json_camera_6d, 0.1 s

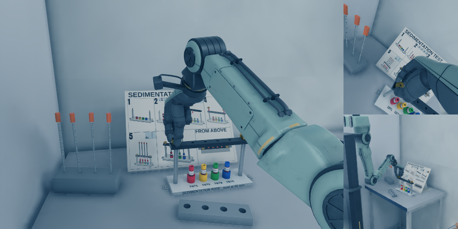R 11 66 625, -2 96 28, -27 -27 92, 15, tips 21 39 148, 31 70 150, 7 76 150, -13 51 68. Base. Camera 394, 2 -96 -27
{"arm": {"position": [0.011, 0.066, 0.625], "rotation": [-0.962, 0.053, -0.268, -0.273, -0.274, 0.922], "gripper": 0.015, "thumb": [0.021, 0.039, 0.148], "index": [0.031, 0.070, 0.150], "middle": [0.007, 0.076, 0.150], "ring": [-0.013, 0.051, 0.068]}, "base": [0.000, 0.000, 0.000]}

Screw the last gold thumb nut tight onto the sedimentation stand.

{"arm": {"position": [0.013, 0.066, 0.626], "rotation": [-1.000, -0.012, -0.018, -0.014, -0.275, 0.961], "gripper": 0.000, "thumb": [0.023, 0.070, 0.136], "index": [0.028, 0.054, 0.143], "middle": [0.007, 0.059, 0.142], "ring": [-0.013, 0.051, 0.068]}, "base": [0.000, 0.000, 0.000]}
